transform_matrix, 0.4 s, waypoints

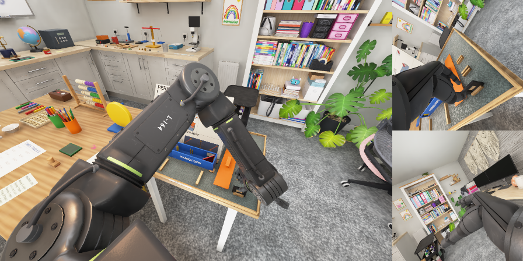R 432 -372 366, 62 77 -15, 77 -56 31, 81, tips 13 -10 103, 18 89 104, 3 90 105, -11 90 102, -24 88 86. L 463 119 80, -11 27 -96, -94 -35 1, 10, tips 12 -23 104, 13 -55 105, 5 -37 63, -8 -34 55, -17 -33 50. Base. Head 40 39. Camera 118 53 596, 60 49 -63, 64 -77 0
right matrix: -0.151 0.767 0.624 0.432 0.308 -0.563 0.767 -0.372 0.939 0.308 -0.152 0.366; gripper: 0.081; thumb: 0.013 -0.010 0.103; index: 0.018 0.089 0.104; middle: 0.003 0.090 0.105; ring: -0.011 0.090 0.102; little: -0.024 0.088 0.086
left matrix: 0.330 -0.938 -0.106 0.463 -0.897 -0.346 0.273 0.119 -0.293 0.005 -0.956 0.080; gripper: 0.010; thumb: 0.012 -0.023 0.104; index: 0.013 -0.055 0.105; middle: 0.005 -0.037 0.063; ring: -0.008 -0.034 0.055; little: -0.017 -0.033 0.050
base: 0.000 0.000 0.000
head: 0.691 0.684

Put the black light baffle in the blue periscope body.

right matrix: -0.151 0.767 0.623 0.432 0.308 -0.563 0.767 -0.372 0.939 0.308 -0.152 0.365
left matrix: 0.330 -0.938 -0.108 0.463 -0.896 -0.347 0.276 0.120 -0.296 0.005 -0.955 0.058
head: 0.689 0.684
